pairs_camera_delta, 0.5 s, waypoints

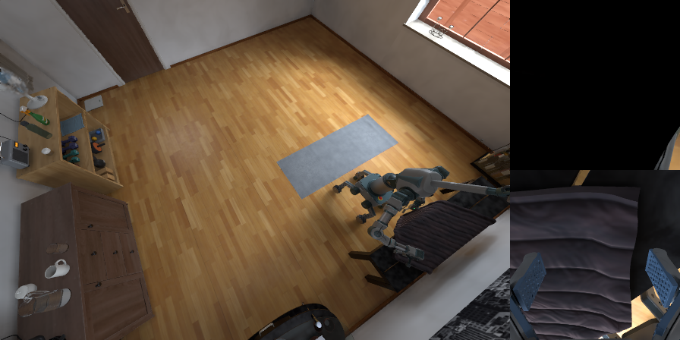R 1314 758 1528, 15 45 88, -90 -31 31, 96. L 1776 528 1991, -55 82 19, -77 -58 27, 79. Base. Camera 2246, -3 -41 -91

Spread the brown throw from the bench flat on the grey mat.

R: position x=+2 y=+18 z=+39 rotation rx=-0.4 ry=+0.5 rz=+0.2 | L: position x=-51 y=+35 z=-8 | base forward=+0 left=+0 turn_left=+0.0
